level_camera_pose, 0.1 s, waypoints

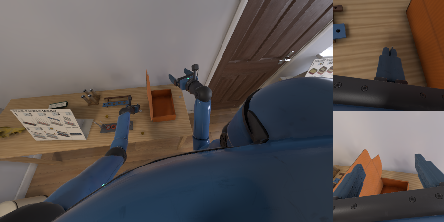R 70 461 508, -43 26 86, 89 0 45, 94. L -251 829 520, 15 71 69, 98 0 -22, 2. Base. Camera 1739, 0 87 49, 100 0 0
R518615377457526586589500545094 L437707380515571569598500478002 B500500500

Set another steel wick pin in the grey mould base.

L436705379515571569598500478000
